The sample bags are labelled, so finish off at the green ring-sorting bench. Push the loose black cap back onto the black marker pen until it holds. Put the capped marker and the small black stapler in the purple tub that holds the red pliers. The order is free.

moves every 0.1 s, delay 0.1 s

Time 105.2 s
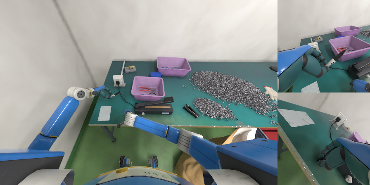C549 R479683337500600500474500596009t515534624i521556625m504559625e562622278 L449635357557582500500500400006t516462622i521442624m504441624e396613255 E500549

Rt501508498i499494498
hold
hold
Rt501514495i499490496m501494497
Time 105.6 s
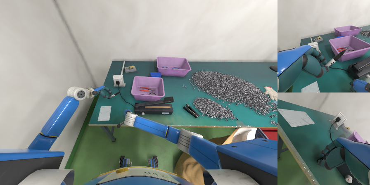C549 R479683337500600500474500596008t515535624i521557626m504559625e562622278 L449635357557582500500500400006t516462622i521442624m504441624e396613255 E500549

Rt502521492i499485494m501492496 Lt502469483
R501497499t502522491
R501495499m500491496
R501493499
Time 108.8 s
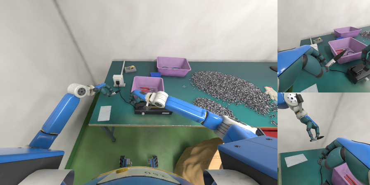C549 R489632347443582503448461576005t515537624i521553625m503558625e601601285 L451630358557582500500500400006t516462622i521442624m504441624e396612258 E500549

R505469510505492512500 L502495500
R505469512504493512500t500515495i499493497 L502495500
R504471513504494512500t499514495i500494497e499420539 L502495500
R502470516505495511500e490429534 L502496500
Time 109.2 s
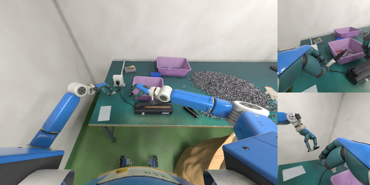C549 R490620350431572501447448568005t515537624i521553625m503558625e606581294 L452629359557582500500500400006t516462622i521442624m504441624e396612259 E500549

R494474513505494510500e484457524 L502496500t503470484i499524488m501512493
R486479513504494509500 L502496500
R483485511504495507500 L502496499
R484488510503497505500
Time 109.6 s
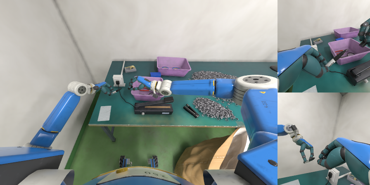C549 R488610357421562500451437560004t515537624i522553624m503559625e601562305 L453627359557582500500499400006t516462622i519442624m505442623e396612260 E500549

R490493506502499503500 L501497499
R495495502 Lt503469484i501523489m500510495
hold
hold
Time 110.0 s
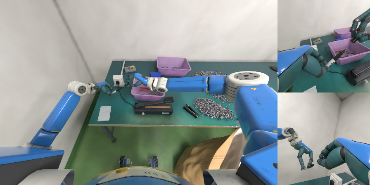C549 R483607360418557499453433557004t515537624i522553624m503559625e597561308 L453627359557582500500499400006t516462622i519442624m505442623e396612260 E500549

hold
R500500499
R498502499
R496503498
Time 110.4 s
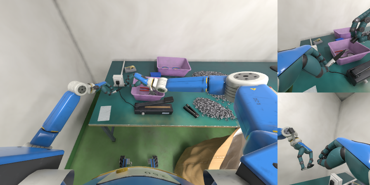C549 R483607360418557500453433557004t515537624i522553624m503559625e597562308 L453627359557582500500500400006t516462622i519442624m505442623e396612260 E500549

R495504498501500501500
R495505498
R495506498500501501500
R495505498500501501500
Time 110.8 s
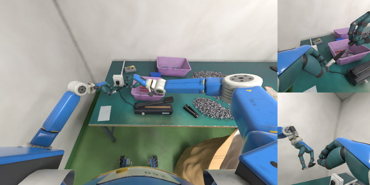C549 R481609360418557500453432557004t515537624i522553624m503559625e595564308 L453627359557582500500500400006t516462622i519442624m505442623e396612260 E500549

R495505498i499495498m502490495
R496503498
R497502498
hold
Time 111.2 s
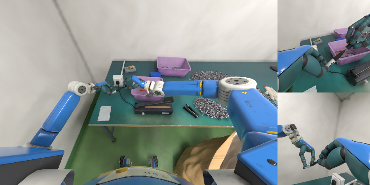C549 R479611360417556501454432557005t515537624i522553624m504559625e594568308 L453627359557582500500500400006t516462622i519442624m505442623e396612260 E500549

hold
R501499499
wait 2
R500499498
R499500498501501500500
R497500498
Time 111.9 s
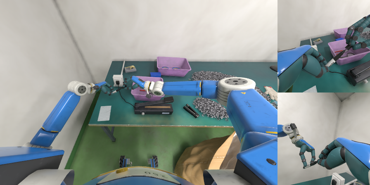C549 R478612360417556501454432557005t515537624i521553624m505559625e593568308 L453627359557582500500500400006t516462622i519442624m505442623e396612260 E500549

R496501498
R496501498
R497502498 Li500524488m500509496
R497501499
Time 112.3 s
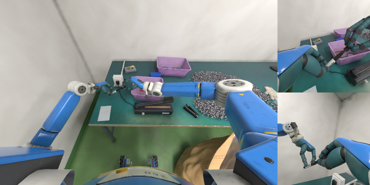C549 R477613359417556502455432557005t515537624i521553624m505559625e593570308 L453627359557582500500500400006t516462622i519442624m505442623e396612260 E500549

R497501499
R496501499
R497501498
R497501498
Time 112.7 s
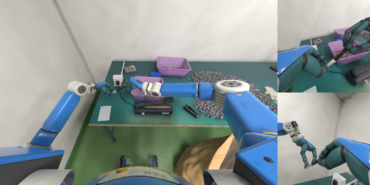C549 R475614359417556502455432557005t515537624i521553624m505559625e591572308 L453627359557582500500499400006t516462623i522442624m505441623e396612260 E500549

R498500499
R498500499
R498500499
R497501498
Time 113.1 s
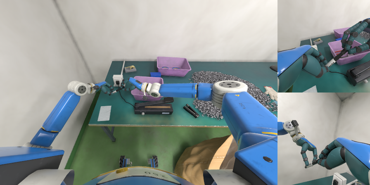C549 R474614359417556502455432557005t515537624i521553624m505559625e591573309 L453627359557582500500499400006t516462623i522442624m505441623e396612260 E500549

R497501498t501516493m500489494
Rt501519493i499493498m500488494
Rt501521492i499492497 L502497499
Rt501520492m501487494
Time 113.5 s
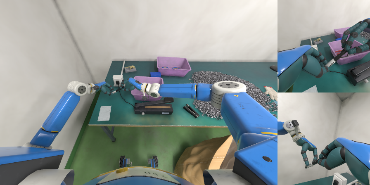C549 R474615359417556502455431557004t516537624i521553625m504559625e590573309 L452627359557582500500499400006t516462622i522442624m505441623e396612260 E500549

hold
Rm501487493
R500499499
R501499499
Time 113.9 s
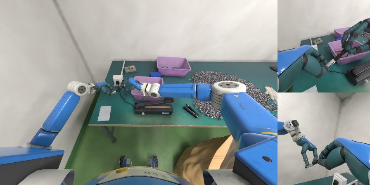C549 R474615359417556502455431557003t516537624i522553624m504559625e590573309 L452627359557582500500499400006t516462622i522442624m505441623e396612260 E500549

R503498499
R503498498
R503497499
Rt499513495i499496498m501489495 L501498499501500500500
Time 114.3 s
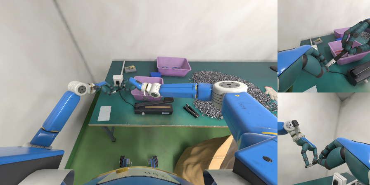C549 R474615359417556502455432557003t516538624i522553624m503558625e591573308 L453627359557582500500499400006t516462623i522442624m505441623e396612260 E500549

hold
R501498499
Rm502490495
hold
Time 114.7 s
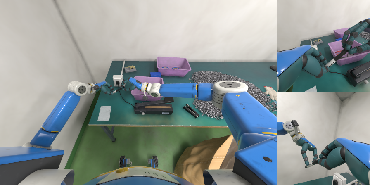C549 R474614359417556502455432557004t516537624i521554624m503558625e591573308 L453627359557582500500500400006t516462623i522442624m505441623e396612260 E500549

hold
R501498498501501500500
R501498498501502500500
R500498497502503499500 Lt504469484
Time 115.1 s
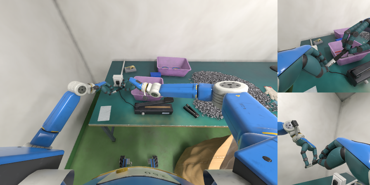C549 R475614359417556503455431557004t516537623i521554624m504559625e591573308 L453627359557582500500500400006t516462623i522442624m505441623e396612260 E500549

R500498496502503499500
R501498496502503499500e503509495
R501498497e502507496
R501498498501501500500e500503499
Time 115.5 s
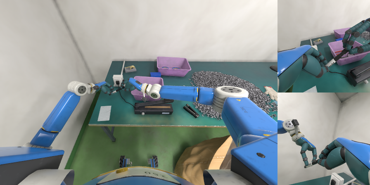C549 R474614359418557507456431557004t516537623i521554624m504559625e593577306 L453627359557582500500500400006t516462623i522442624m506441623e396612260 E500549

hold
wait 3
R500498498
hold
R499498498
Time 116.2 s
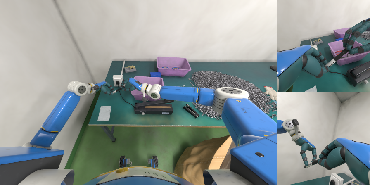C549 R474614358418557508457430557004t516537623i521554624m504559625e593578305 L453627359557582500500500400006t516462623i522442624m506441623e396612260 E500549

hold
R500499498
hold
hold
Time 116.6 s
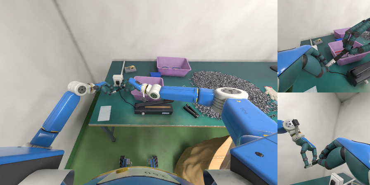C549 R474614358418557508457430557004t516537623i521554624m504559625e593579305 L453627359557582500500500400006t516462623i522442624m506441623e396612260 E500549

Rt498513496i499496499
hold
R500498498
hold
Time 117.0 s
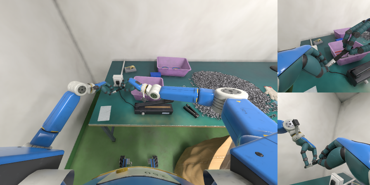C549 R474614358418557508457430557005t515537624i521554625m504559625e593579305 L453627359557582500500500400006t516462623i522442624m506441623e396612260 E500549

hold
R501498498 Lt505468483i498524487m499509496
hold
hold
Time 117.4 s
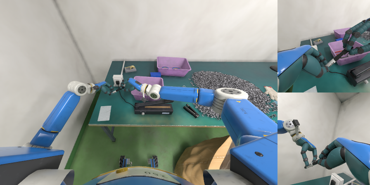C549 R474614358418557508457430557005t515537624i521554625m504559625e593579305 L453627359557582500500500400006t516462623i521442624m505441623e396612260 E500549

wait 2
R500499498
R499499499
hold
R499499499
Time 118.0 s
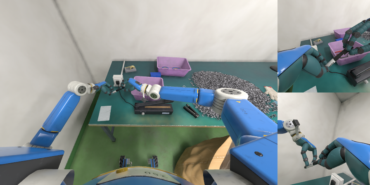C549 R474614358418557508457430557005t515537624i521554625m504559625e593579305 L453627359557582500500500400006t516462623i520442624m504441623e396612260 E500549

hold
R500499498
R500499498
hold
hold
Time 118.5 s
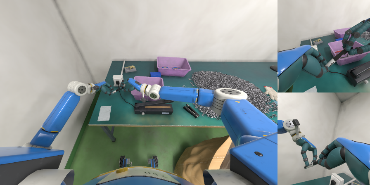C549 R474614358418557508457430557005t515536624i521554625m504559625e593579305 L453627359557582500500500400006t516462623i520442624m504441623e396612260 E500549

R500499499
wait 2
R500498500
hold
Rt499514495 Lt504468483
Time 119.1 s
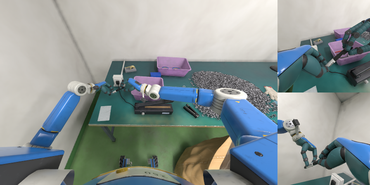C549 R473614358418557508457430557005t515536624i521554625m504559625e593579305 L453627359557582500500500400006t516462623i520442624m504441623e396612260 E500549

R500499499
R500499500
hold
Rt500517494i500495498m500489495
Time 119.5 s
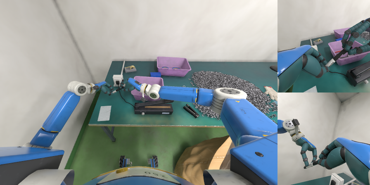C549 R473614359418557508457430557005t515536624i521554625m504559625e592579305 L453627359557582500500500400006t516462623i520442624m504442623e396612260 E500549

Rt500519492i499493497m500488494
Rt500521491i499492497m501487494
Rm502487493
Rt499513495i500496498m502489494
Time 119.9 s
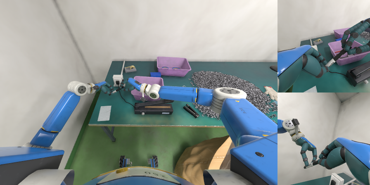C549 R473614359418557508457430557004t516538624i521553625m503559625e592579305 L453627359557582500500500400006t516462623i520442624m504442623e396612260 E500549

R501498498501501500500
R501498498502502500500i500497499m500489495
R501499498502503500500
R500498498
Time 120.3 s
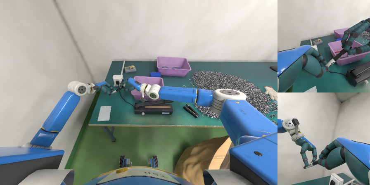C549 R473614359419557509457430557005t515537624i521553624m505559625e593581304 L453627359557582500500500400006t516462623i520442624m504442623e396612260 E500549

R500499498501502501500
R500498498502502501500
R500499497502502501500
R500499497502502501500
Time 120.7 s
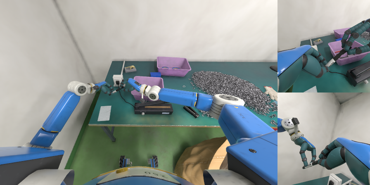C549 R473614359418556513459428557005t516537624i522554625m504559625e593586301 L453627359557582500500500400006t516462623i520442624m504442623e396612260 E500549

R500499498501502501500
R501498498501502500500
hold
hold
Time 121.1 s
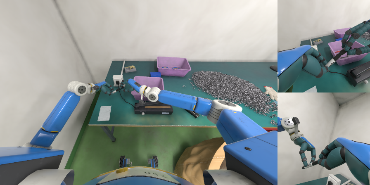C549 R473614358419556516461427556005t516537624i522554625m504559625e593592298 L453627359557582500500500400006t516462623i520442624m504442623e396612260 E500549

R500498499
hold
Lt503468483m501508497
R500499499499499501500
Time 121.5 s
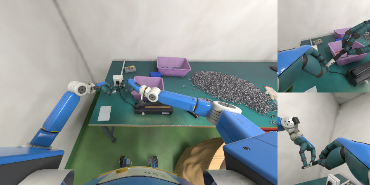C549 R473614358419556516461427556005t516537624i522554625m504559625e592593298 L453627359557582500500500400006t516462623i520442624m504442623e396612260 E500549

R500499499499498501500
R501499500498497501500
R501499501498497501500
R501498501497496501500
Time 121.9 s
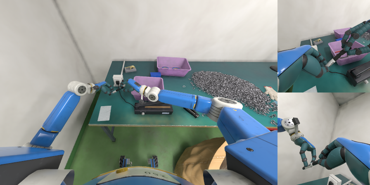C549 R473614358418555514461427557005t516537624i522554625m504559625e592588301 L453627359557582500500500400006t516462622i520442624m505441624e396612260 E500549

R501499500497496501500
R501499500498496500500
R501499500498497500500
R501498500498497500500
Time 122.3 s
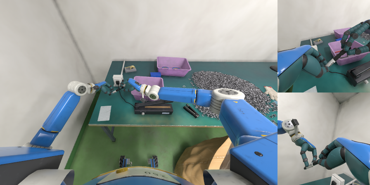C549 R473615359417555507459429557005t516537624i522554625m504559625e591579306 L453627359557582500500500400006t516462622i520442624m505441624e396612260 E500549

R501499500498497501500
R501499500498497501500
hold
R500499499
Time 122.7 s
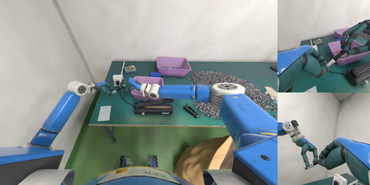C549 R473615359416554502457430557005t516537624i522554625m504559625e590575308 L453627359557582500500500400006t516462622i520442624m505441624e396612260 E500549

R499499499
R499499499
R499499499
R499500498
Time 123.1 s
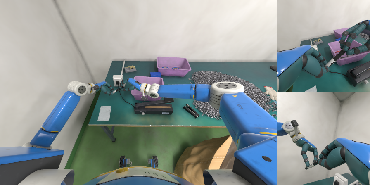C549 R472615359416554502457431557005t516537624i522554625m504559625e589574309 L453627359557582500500500400006t516462622i520442624m505441624e396612260 E500549

R499500498i499496498
hold
R499499499
hold
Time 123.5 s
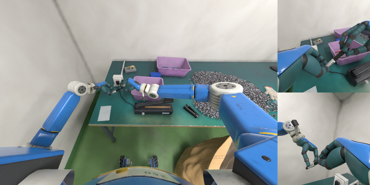C549 R472615359416554502457431557005t515537624i521554625m504559625e589575309 L453627359557582500500500400006t516462622i520442624m505441624e396612260 E500549

hold
hold
R501499499
R500499499
R499500499
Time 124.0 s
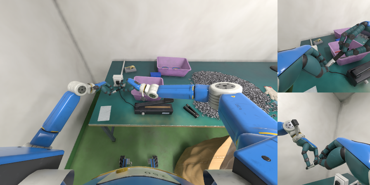C549 R472615359416554502457431557005t515537624i521554624m504559625e588575309 L453627359557582500500500400006t516462622i520442624m505441624e396612260 E500549

hold
R499500499
R499500498t500515494i499495498m501488494
R498500498t500518493i499493497m501487493
